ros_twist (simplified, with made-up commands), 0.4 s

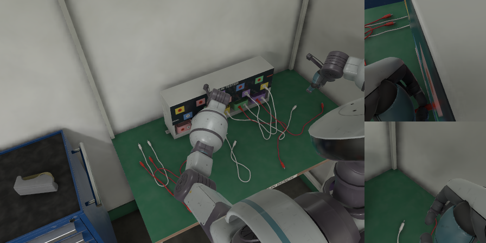R 618 -532 214, 22 26 -94, 34 -92 -17, 6, tips 24 39 134, 26 78 135, 9 54 93. L 812 -70 43, 35 -37 -86, 3 -91 41, 0, tips 22 -46 133, 27 -69 136, 9 -56 78. Base. Camera -124 405 1190, 64 -25 -73, -43 -90 -8

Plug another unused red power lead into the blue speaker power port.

right_twist: {linear: {x: 0.000, y: 0.000, z: 0.000}, angular: {x: 0.00, y: 0.00, z: 0.00}}
right_gripper: {position: 0.007}
right_thumb: {thumb_x: 0.000, thumb_y: 0.000, thumb_z: 0.000}
right_index: {index_x: 0.000, index_y: 0.000, index_z: 0.000}
right_middle: {middle_x: 0.000, middle_y: 0.000, middle_z: 0.000}
left_twist: {linear: {x: 0.009, y: 0.000, z: 0.001}, angular: {x: 0.00, y: 0.00, z: 0.00}}
left_gripper: {position: 0.000}
left_thumb: {thumb_x: 0.000, thumb_y: 0.000, thumb_z: 0.000}
left_index: {index_x: 0.000, index_y: 0.000, index_z: 0.000}
left_middle: {middle_x: 0.000, middle_y: 0.000, middle_z: 0.000}
cmd_vel: {linear: {x: 0.000, y: 0.000}, angular: {z: 0.000}}
